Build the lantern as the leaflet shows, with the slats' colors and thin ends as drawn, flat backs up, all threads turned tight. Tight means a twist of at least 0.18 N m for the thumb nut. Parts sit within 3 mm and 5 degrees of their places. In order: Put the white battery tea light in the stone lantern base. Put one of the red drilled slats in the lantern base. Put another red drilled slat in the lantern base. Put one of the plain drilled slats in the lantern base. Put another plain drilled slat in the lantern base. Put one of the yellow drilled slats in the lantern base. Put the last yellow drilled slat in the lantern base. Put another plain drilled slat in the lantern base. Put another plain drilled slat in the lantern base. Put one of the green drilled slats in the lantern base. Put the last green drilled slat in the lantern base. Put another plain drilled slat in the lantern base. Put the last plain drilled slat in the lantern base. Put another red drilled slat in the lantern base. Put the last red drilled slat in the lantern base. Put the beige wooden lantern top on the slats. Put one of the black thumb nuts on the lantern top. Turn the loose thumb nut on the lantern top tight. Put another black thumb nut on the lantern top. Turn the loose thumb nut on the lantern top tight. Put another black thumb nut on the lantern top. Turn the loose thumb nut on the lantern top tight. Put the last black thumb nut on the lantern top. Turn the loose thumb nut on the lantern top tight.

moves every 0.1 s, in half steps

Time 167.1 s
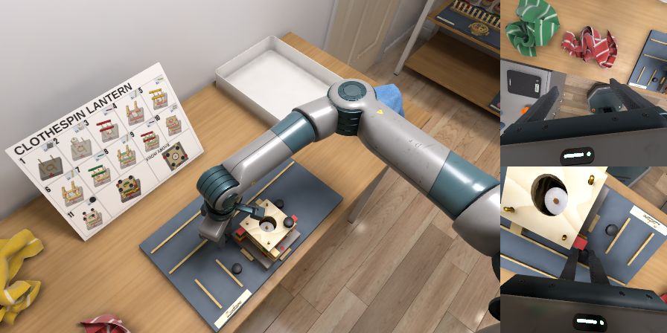C556 R489719340500600500459500409025e561640386 L433652239500600500537500593128e474597165

R517372502500476500500e508432509
R539360507499444498500e525428521
R562378509499414498500e542440525 Le498502507
R574422512499396498500e553462529
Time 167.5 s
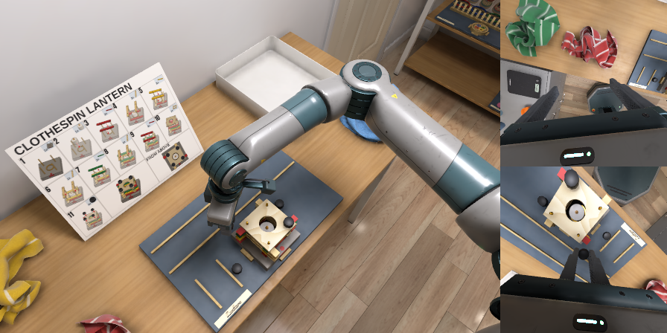C556 R493700340499600500477499403025e565629389 L433652239500600500537500593128e474597165

R573462513502398499500
R554492510500424497500
R532504505500456497500
R514508501499482498500
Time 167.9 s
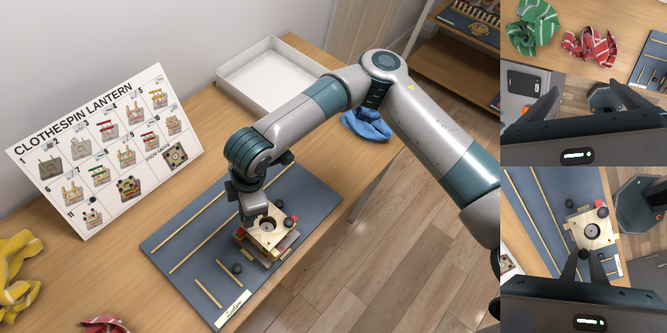C556 R504693342500600499532499405025e573627393 L433652239500600500537500593128e474598165

R506508498500494500500
R503506497
R502504499
hold
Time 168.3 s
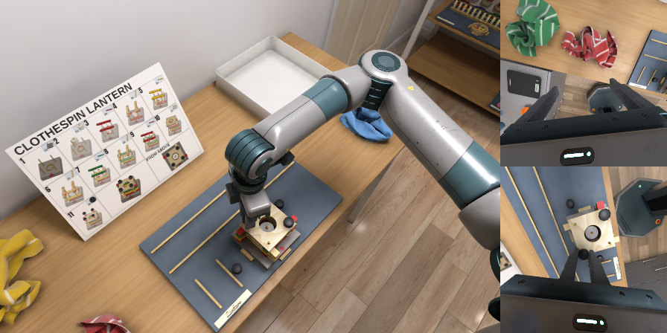C556 R504694342500600499535499406025e573628393 L433652239500600500537500593128e474598165

hold
hold
R503500497
R503504497
R503508497
